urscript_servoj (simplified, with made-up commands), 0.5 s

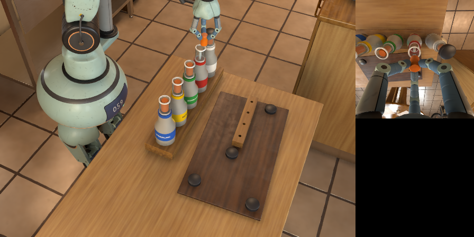R joints -36 8 115 -3 53 -22, 330 240 300, 0 1 -100, 50 87 1, 20, tips 0 -18 146, 16 9 146, -15 8 146. Torso joints 318. Base. Camera 725 -801 1145, -28 59 -76, 90 44 1
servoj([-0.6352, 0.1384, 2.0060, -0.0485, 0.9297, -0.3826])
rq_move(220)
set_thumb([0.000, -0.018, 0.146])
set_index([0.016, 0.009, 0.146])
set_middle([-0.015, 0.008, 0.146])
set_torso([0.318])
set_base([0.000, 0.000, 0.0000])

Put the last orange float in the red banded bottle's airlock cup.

servoj([-0.6456, 0.1459, 2.0610, -0.0516, 0.8683, -0.3675])
rq_move(247)
set_thumb([0.000, -0.011, 0.143])
set_index([0.007, 0.003, 0.141])
set_middle([-0.006, 0.004, 0.142])
